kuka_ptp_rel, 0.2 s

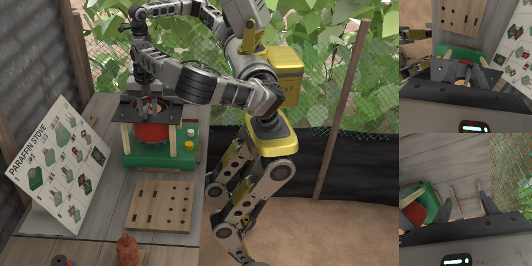R joints 115 69 -108 100 -80 94 42, 423 -363 236, 0 0 -100, -20 -98 0, 64. L joints 123 31 -109 105 -63 82 146, 403 102 275, 0 0 -100, 98 -19 0, 33. Torso joints 397. Base. Camera 363 1114 947, -10 -79 -60, -99 13 0

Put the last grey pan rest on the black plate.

R: PTP_REL {A1 -0.03, A2 0.00, A3 -0.01, A4 -0.05, A5 0.00, A6 -0.02, A7 -0.05}
L: PTP_REL {A1 0.38, A2 8.02, A3 -1.76, A4 4.99, A5 -2.55, A6 0.42, A7 -2.66}
L: GRIP(38.2)
